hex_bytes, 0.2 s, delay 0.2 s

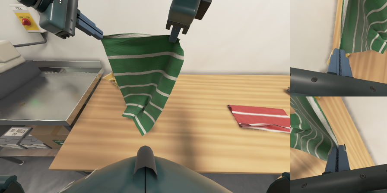R 85 73 342, 2 80 60, 33 -58 75, 3. L -146 71 359, 45 65 62, -10 72 -69, 2. Base. Head 0 43. Camera 1281, 0 68 73, 100 0 0

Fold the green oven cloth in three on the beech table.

7AF8EF69F7A18806FFFC38DF7176F781A7F97C7FFF800800800800800
